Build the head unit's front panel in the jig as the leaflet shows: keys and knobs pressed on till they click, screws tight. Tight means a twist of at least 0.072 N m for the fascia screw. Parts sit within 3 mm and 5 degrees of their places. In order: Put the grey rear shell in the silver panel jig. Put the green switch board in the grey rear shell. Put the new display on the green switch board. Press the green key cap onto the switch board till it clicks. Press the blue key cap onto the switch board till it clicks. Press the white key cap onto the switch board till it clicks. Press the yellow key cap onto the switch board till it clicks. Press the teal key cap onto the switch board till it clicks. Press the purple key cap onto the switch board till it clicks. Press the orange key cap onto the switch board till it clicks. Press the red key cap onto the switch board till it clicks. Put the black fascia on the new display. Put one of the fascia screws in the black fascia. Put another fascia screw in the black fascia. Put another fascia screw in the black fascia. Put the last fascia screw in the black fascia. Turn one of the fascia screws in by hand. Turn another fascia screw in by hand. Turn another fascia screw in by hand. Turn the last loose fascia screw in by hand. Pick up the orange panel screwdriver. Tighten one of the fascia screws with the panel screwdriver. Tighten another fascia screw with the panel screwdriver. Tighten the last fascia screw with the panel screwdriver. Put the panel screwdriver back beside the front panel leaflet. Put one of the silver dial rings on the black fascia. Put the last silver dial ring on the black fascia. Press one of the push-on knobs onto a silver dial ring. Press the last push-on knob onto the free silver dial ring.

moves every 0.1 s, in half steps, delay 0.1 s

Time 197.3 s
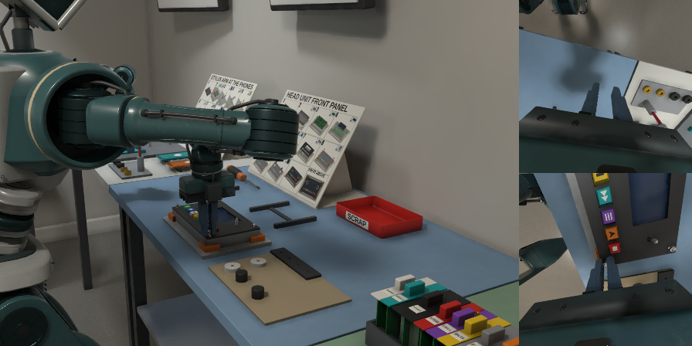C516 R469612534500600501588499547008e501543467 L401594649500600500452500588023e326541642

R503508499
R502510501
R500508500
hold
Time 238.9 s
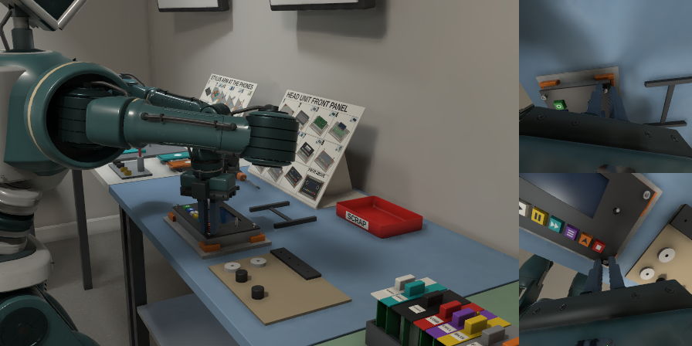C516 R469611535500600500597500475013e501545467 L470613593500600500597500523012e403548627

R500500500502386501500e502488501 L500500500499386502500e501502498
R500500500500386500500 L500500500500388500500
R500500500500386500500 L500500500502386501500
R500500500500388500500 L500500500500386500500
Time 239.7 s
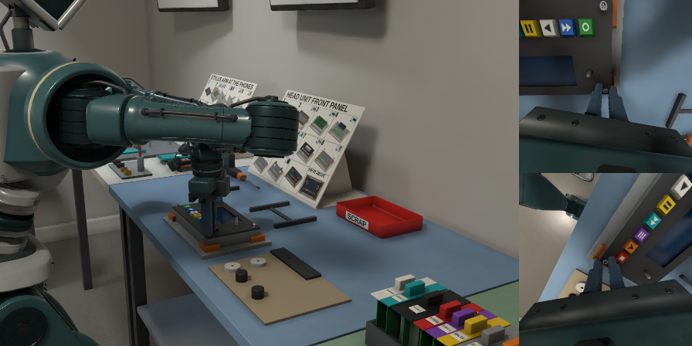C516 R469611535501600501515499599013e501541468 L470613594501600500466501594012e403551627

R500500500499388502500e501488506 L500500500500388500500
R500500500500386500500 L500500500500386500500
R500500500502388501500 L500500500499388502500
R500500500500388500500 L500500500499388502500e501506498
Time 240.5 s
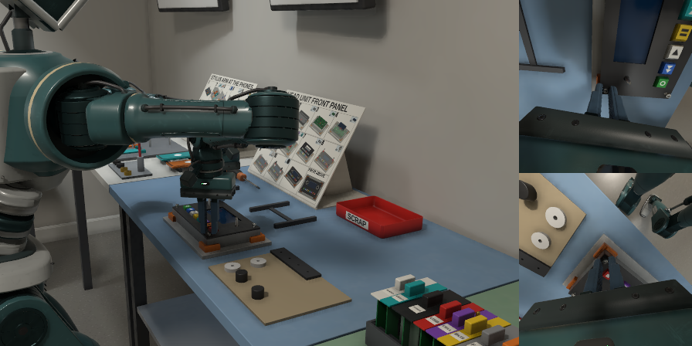C516 R469611535500600500400500504013e502538469 L470613594501600500410500457012e402554627

R500510500500456500500 L500500500500456500500
R500504500500484500500 L500500500500484500500
hold
R500500500500500500500
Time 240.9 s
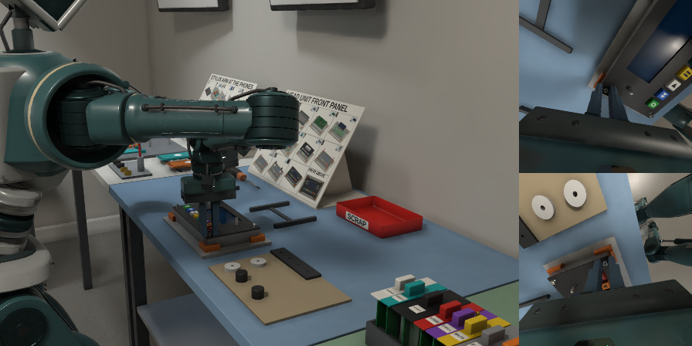C516 R469613535500600500405500468013e502538469 L470613594501600500432500427012e402556627

L500500500500500500500
hold
R500500500500500500487 L500500500500500500487
hold
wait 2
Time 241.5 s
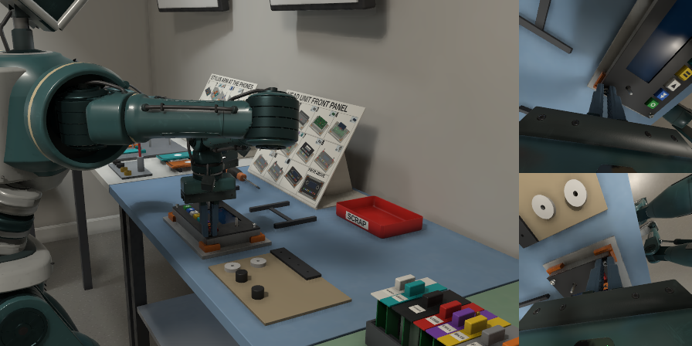C516 R469613535500600500405500467008e502538470 L470613593501600500432500427008e402556627

R500500500500506500500 L500500500500506500500
R500500500500534500500 L500500500500534500500
R500500500500566500500e500500500 L500500500500564500500
R500500500500590500500 L500500500500590500500
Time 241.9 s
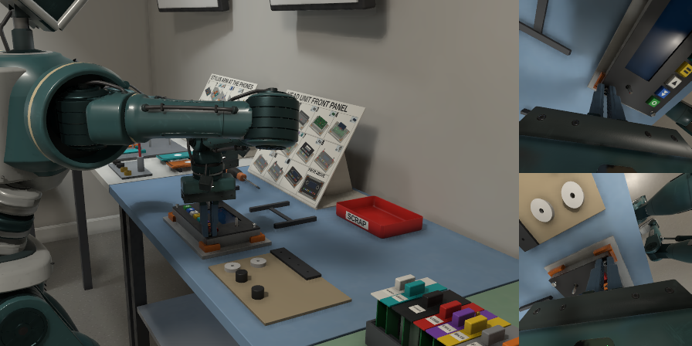C516 R469613535500600500403500477008e502539469 L470613593500600500425500434007e402556627

R500500500500604500500 L500500500501604498500
R500500500500610500500 L500500500501610498500e501488503
R500500500500612500500 L500500500500612500500
R500500500500612500500e499506497 L500500500500612500500
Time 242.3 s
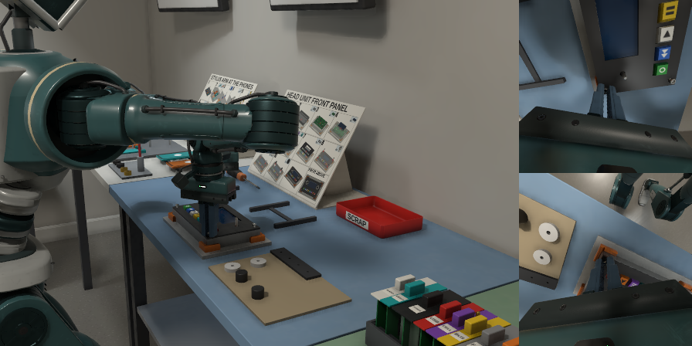C516 R469613535500600501412500548008e502540469 L470613593501600500400501502007e402554627

R500500500500610500500 L500500500500610500500
R500500500500612500500 L500500500500612500500e502488501
R500500500500612500500 L500500500500612500500
R500500500500612500500 L500500500500612500500
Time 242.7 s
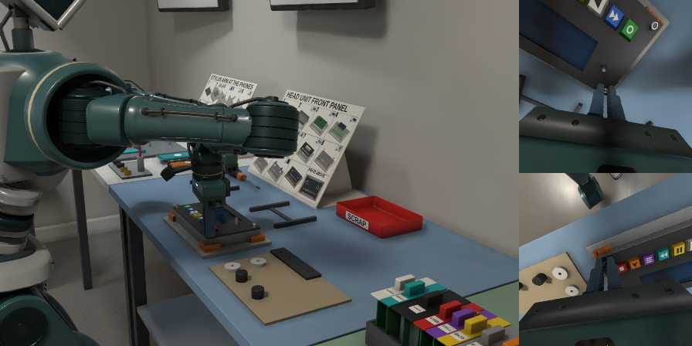C516 R469613535500600501477499597008e501542468 L470613593501600500434501575007e402552627

R500500500500612500500e499506497 L500500500500612500500
R500500500500610500500 L500500500498612499500
R500500500500610500500 L500500500498610499500e502490501
R500500500500612500500 L500500500500612500500
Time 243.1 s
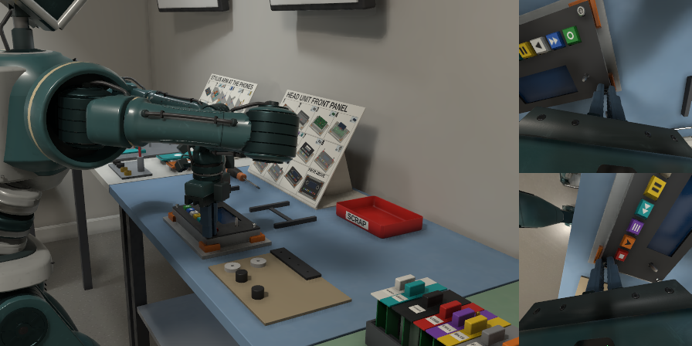C516 R469613535500600501556499583008e501544467 L470613593500600499511501599007e403551627

R500500500500612500500 L500500500500612500500
R500500500500612500500e499506497 L500500500500612500500
R500500500500612500500 L500500500500612500500
R500500500500612500500 L500500500500612500500e503490499
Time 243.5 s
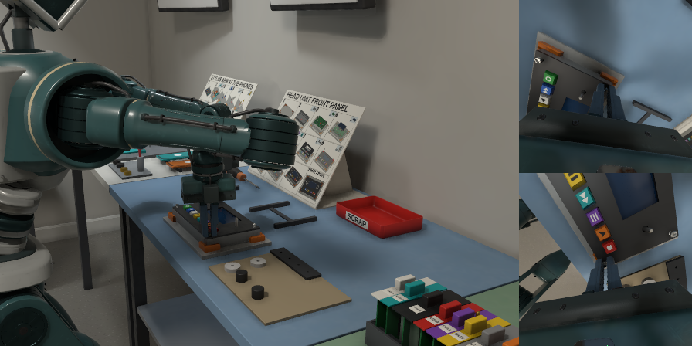C516 R469613535500600501599500514008e501546467 L470613594500600499581501559007e403549627

R500500500500612500500 L500500500500612500500
R500500500500610500500e499504502 L500500500498610499500
R500500500500612500500 L500500500498612499500
R500500500500612500500 L500500500500612500500
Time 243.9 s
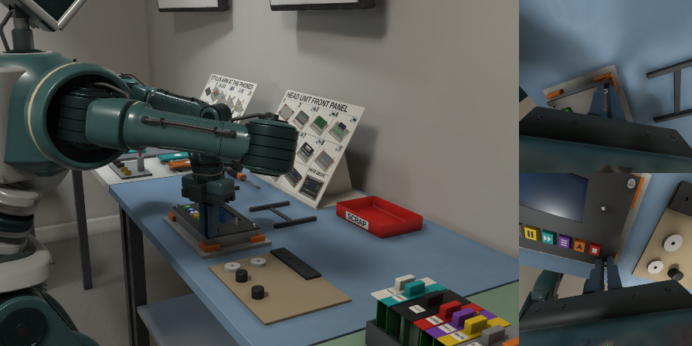C516 R469613535500600501577500437008e501548467 L470613594500600500598500480007e403548627

R500500500500614500500 L500500500501612498500e503492499
R500500500500612500500 L500500500501610498500
R500500500500612500500 L500500500500612500500
R501500498500610500500e498506499 L500500500500612500500e500494500
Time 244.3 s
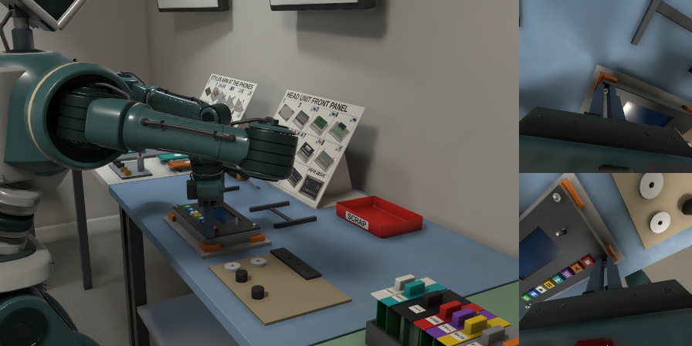C516 R469613535500600501505501400008e500551466 L470613594500600500552500415007e404547627

R501500498500606500500 L500500500500606500500
R500500500500584500500 L500500500500584500500
R500500500500556500514 L500500500500558500514
R500500500500528500505 L500500500500528500505
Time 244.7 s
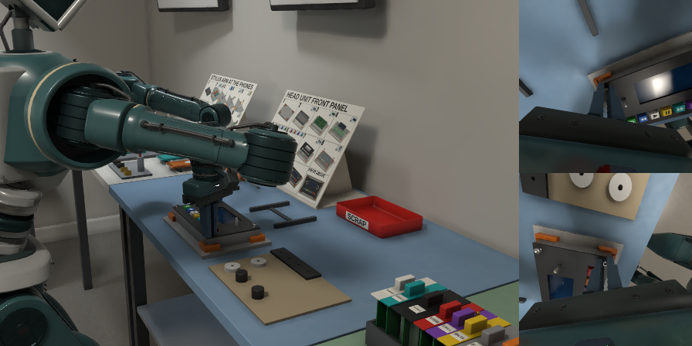C516 R469613535500600501436501423008e500552466 L470613593500600500480500402007e404546627

hold
hold
hold
R500494500499486502500 L500500500500488500500
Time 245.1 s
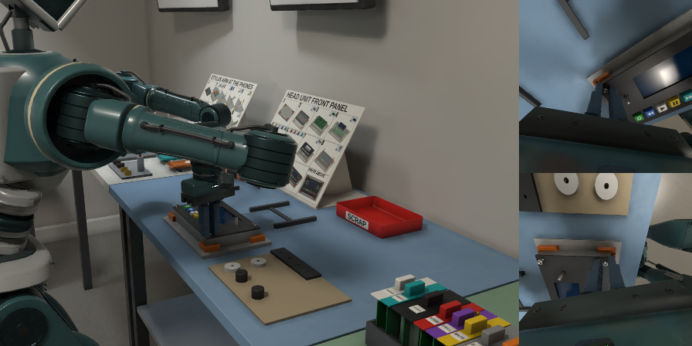C516 R469613535500600501427501432013e500553466 L470613593500600500468501405012e404546627

R500488500499468502500 L500500500500468500500
R500490500500436500500 L500500500500434500500e500498500
R500494500500404500500 L500500500500404500500
R500498500500390500500e503484502 L500500500500392500500
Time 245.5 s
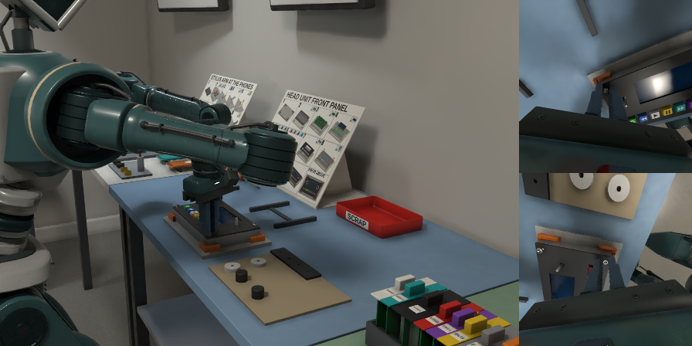C516 R469612535500600500447500415013e500552466 L470613593500600500493500400012e404546627

R500500500500388500500 L500500500500388500500
R500500500500388500500 L501500503500388500500e500502500
R500500500502386501500 L500500500500386500500
R500500500502388501500 L500500500500386500500
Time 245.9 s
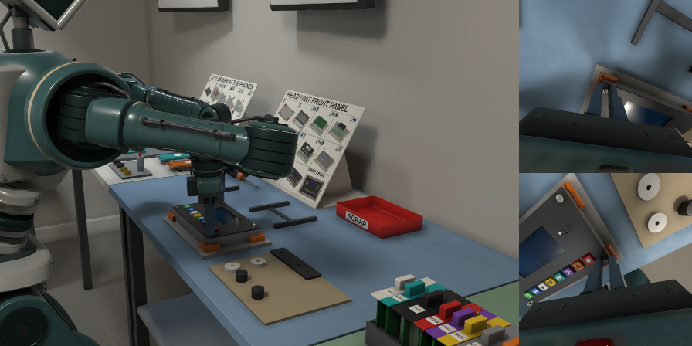C516 R469611535500600500526500404013e500549466 L470613594500600500568500427012e403547627

R500500500500388500500e502488504 L500500500499386502500e500502500
R500500500500388500500 L500500500499388502500
R500500500500386500500 L500500500502386501500
R500500500500388500500 L498500499502388501500
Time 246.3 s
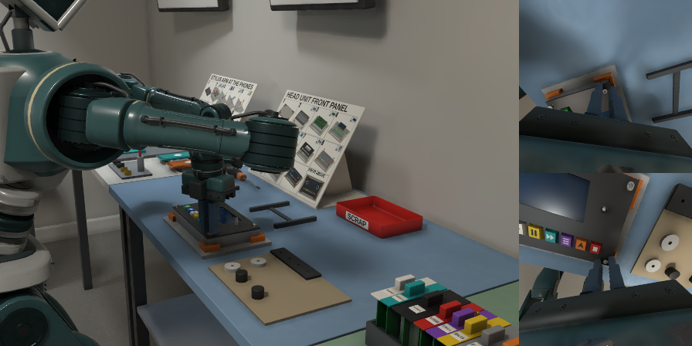C516 R469611535500600500589500455013e501547467 L470613594500600499600500503012e403548627

R500500500500386500500e502486504 L501500498500388500500e497502501
R500500500500386500500 L500500500500386500500
R500500500499386502500 L500500500500386500500
R500500500499386502500 L500500500500388500500
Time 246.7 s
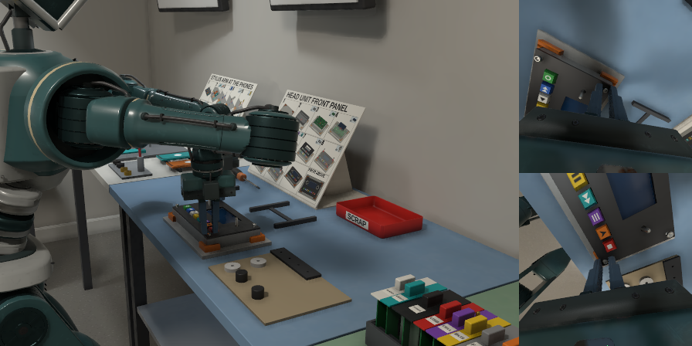C516 R469611535501600500593499536013e501545467 L470613593500600499565500576012e403549627

R499500502502388501500e502488501 L500500500500388500500e500502500
R499500502502388501500 L500500500500388500500
R500500500500386500500 L500500500500386500500
R500500500500386500500 L500500500499386502500
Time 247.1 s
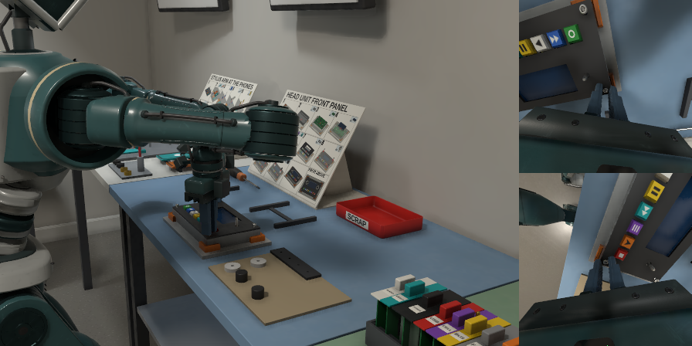C516 R469611535500600501535499594013e501543467 L470613593501600500487500599012e403551627

R500500500500386500500 L500500500499386502500e501504498
R500500500500388500500 L500500500500386500500
R500500500500388500500e502488501 L500500500500388500500
R500500500500388500500 L500500500500388500500
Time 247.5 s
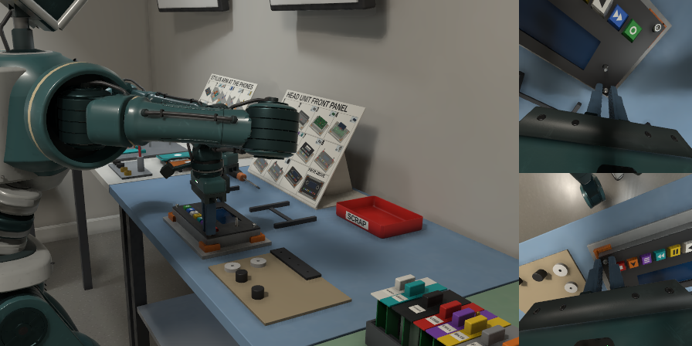C516 R469611535500600501453500588013e501542468 L470613593501600500417501556012e402552627

R500500500500388500500 L500500500500388500500
R502500501500388500500e501488503 L500500500500388500500e501508498
R500500500500388500500 L499500502500390500500
R500506500500402500500 L500500500500402500500
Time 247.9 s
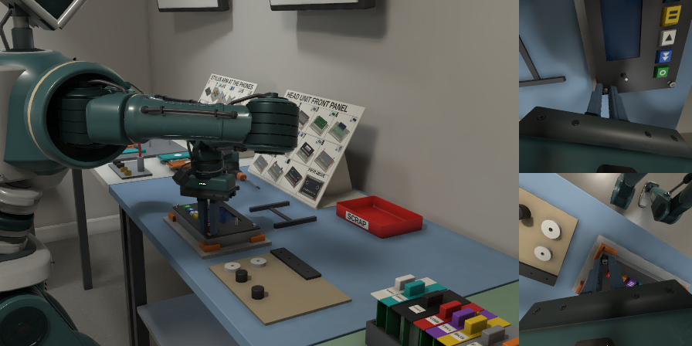C516 R469612535500600501403500525013e502540468 L470613593501600500403501477012e402554627

R500512500500422500500 L500500500500420500500
R501510498500456500500 L500500500500454500500
R500504500500484500500 Le502494501
R500500500 L500500500
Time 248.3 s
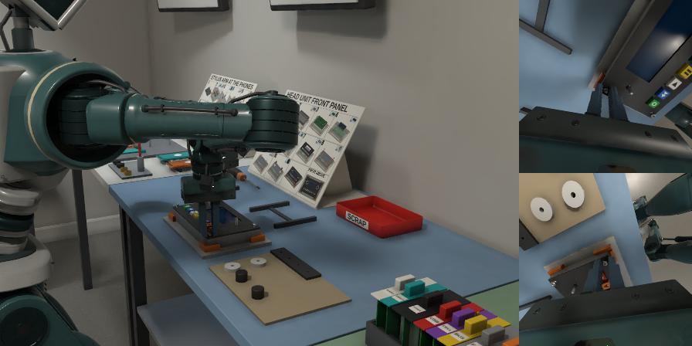C516 R469613535500600501405500469013e502539469 L470613594501600500431500427012e402556626

R500500500500500500500
hold
R500500500500500500487 L500500500500500500487
hold
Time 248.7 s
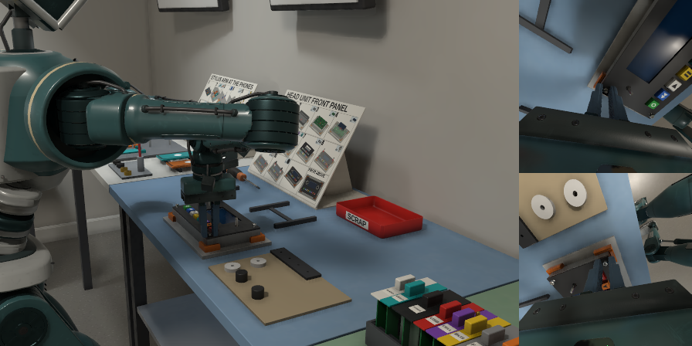C516 R469613535500600501405500467013e502539469 L470613594501600500432500427012e402555627

hold
hold
R500500500500506500500 L500500500500506500500
R500500500500534500500 L500500500500534500500
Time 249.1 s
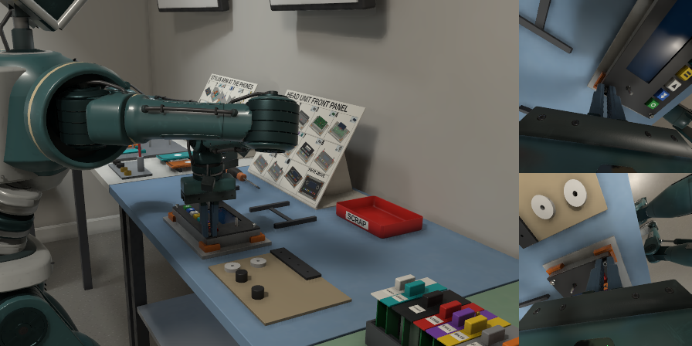C516 R469613535500600501405500468008e502539469 L470613594501600500431500427007e402555627

R500500500500566500500e500500500 L500500500500566500500
R500500500500590500500 L500500500500590500500
R500500500500604500500 L500500500500604500500
R500500500500610500500 L500500500500610500500
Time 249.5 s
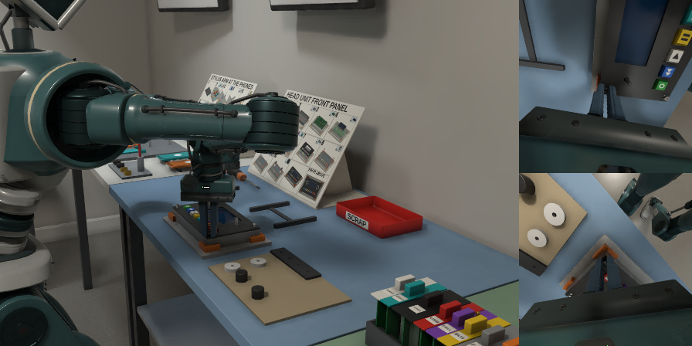C516 R469613535500600501402500520008e502540469 L470613594501600500404501471007e402555627

R500500500500612500500 L500500500500612500500e501486503
R500500500500612500500e499504502 L500500500500612500500
R500500500500610500500 L500500500500610500500
R500500500500612500500 L500500500500612500500
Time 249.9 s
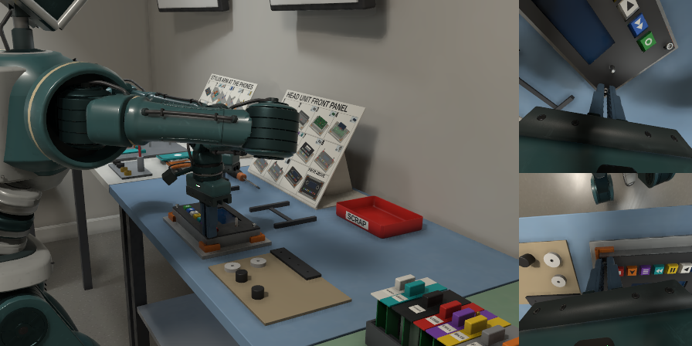C516 R469613535500600501448500585008e501542468 L470613594500600500414501551007e402552627

R500500500500612500500 L500500500500612500500
R500500500500612500500 L500500500498612499500e502490501
R500500500500610500500 L500500500498610499500
R500500500500612500500e499504502 L500500500500612500500
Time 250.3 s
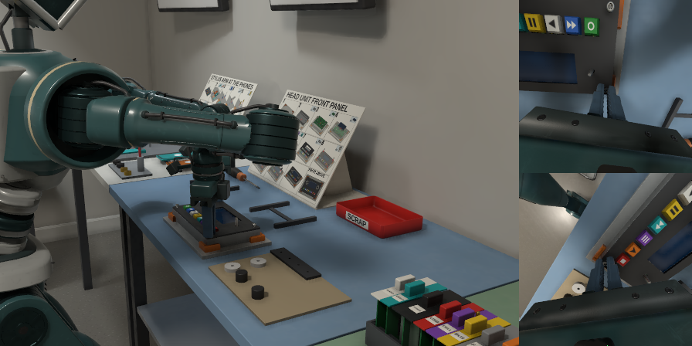C516 R469613535500600501528499596008e501545467 L470613593500600499480501598007e403551627

R500500500500612500500 L500500500500612500500
R500500500500612500500 L500500500500612500500e503490499
R500500500500612500500 L500500500500612500500
R500500500500612500500 L500500500498610499500
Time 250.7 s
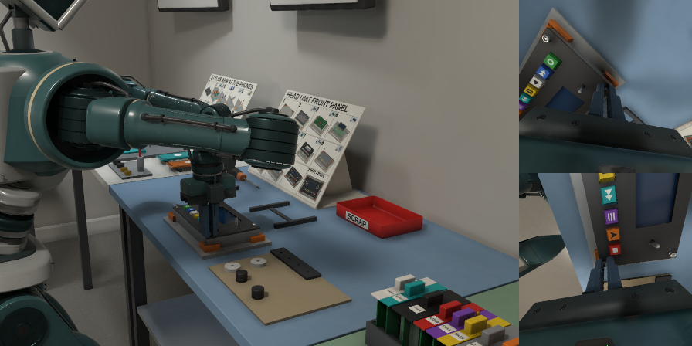C516 R469613535500600501590500544008e501546467 L470613593500600499559501581007e403550627

R500500500500612500500 L500500500498612499500
R500500500500612500500e498506499 L500500500501612498500e502492501
R500500500500610500500 L500500500501612498500
R500500500500612500500 L500500500500612500500
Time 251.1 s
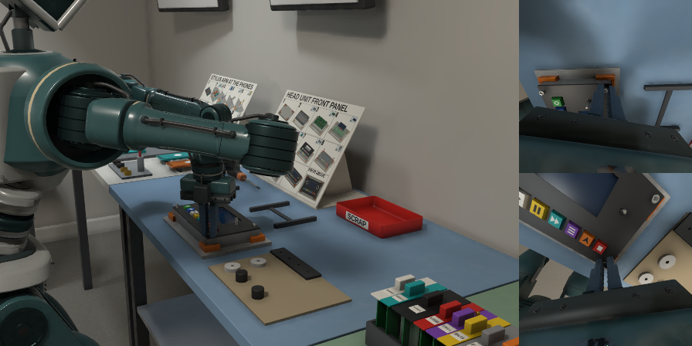C516 R469613535500600501593500463008e501548466 L470613593500600500599500512007e403549627

R500500500500612500500 L500500500500610500500e500494500
R500500500500612500500 L500500500500612500500
R500500500500612500500 L500500500500612500500
R500500500500610500500e500508500 L500500500498610499500e498492499
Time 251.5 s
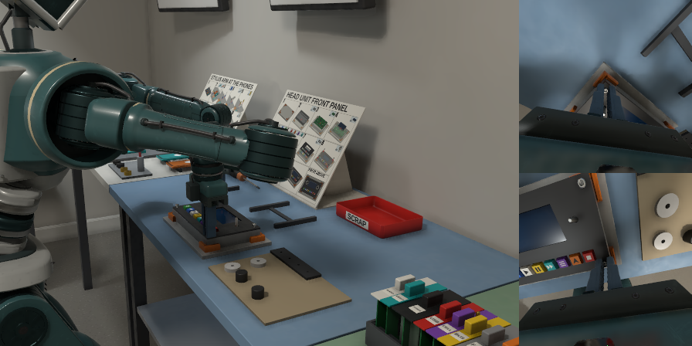C516 R469613535500600501536501407008e500551466 L470613593500600500575500434007e404547627

R500500500500612500500 L500500500498612499500
R500500500500612500500 L500500500500612500500
R500500500500606500500 L500500500500606500500
R500500500500584500500 L500500500500584500500
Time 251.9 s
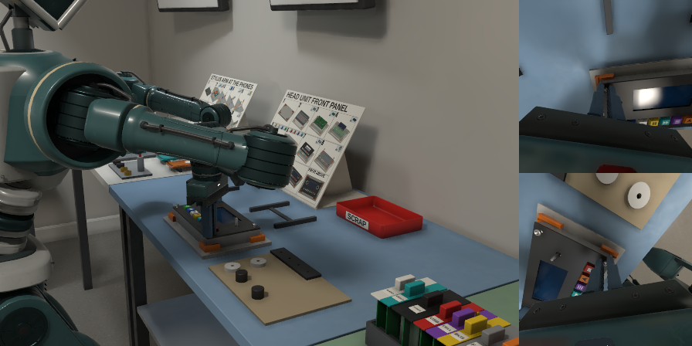C516 R469613535500600501456501410008e500553465 L470613593500600500503500400007e404547627

R500502500500556500514e502500501 L500500500500558500514e499494497
R500500500500528500505 L500500500500530500505
hold
L500500500
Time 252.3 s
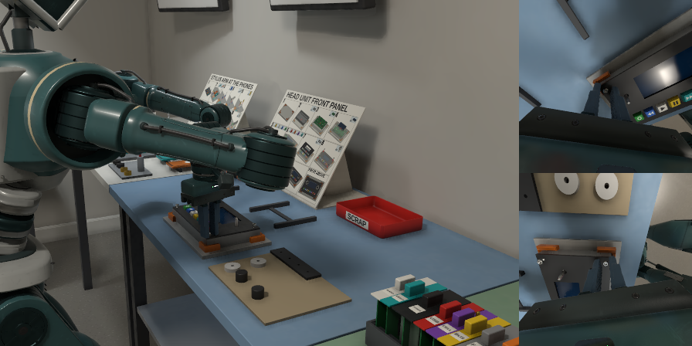C516 R469613535500600501427501432013e499554465 L470613593500600500467500406014e404546627

R500500500499498502500 L500500500500496500500
R500494500499486502500 L500500500500486500500
R500488500500468500500 L500500500500468500500
R500490500501436498500 L500500500500436500500
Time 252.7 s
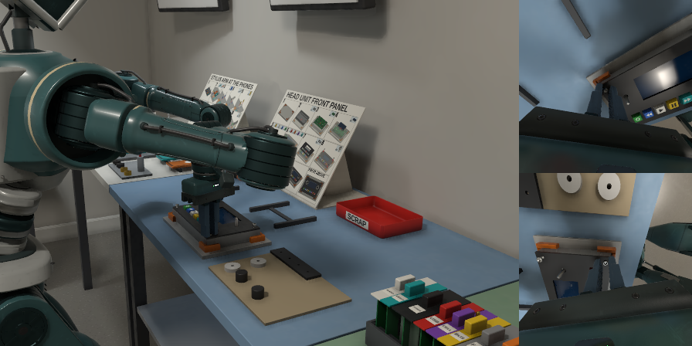C516 R469612535500600500432500426013e500554465 L470613593500600500474500403012e404546627

R500496500500406500500 L500500500500404500500e496500502
R500500500500390500500 L500500500500390500500
R500500500500386500500 L500500500500386500500
R500500500500386500500e503486502 L500500500500386500500
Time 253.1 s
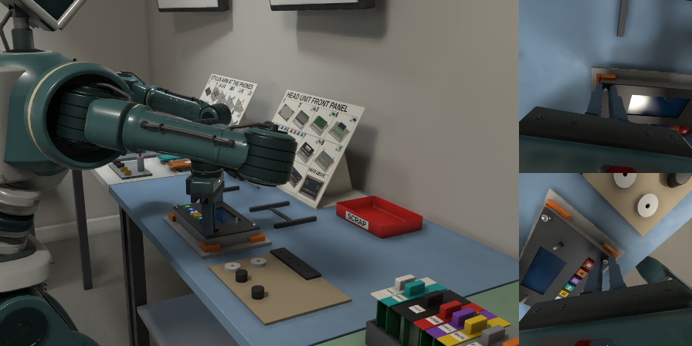C516 R469612535500600501495501400013e500552466 L470613593500600500542500409012e404547627

R500500500500386500500 L499500502500386500500e499498502
R500500500500388500500 L500500500502388501500
R500500500499388502500 L500500500502388501500
R500500500499386502500 L500500500500386500500
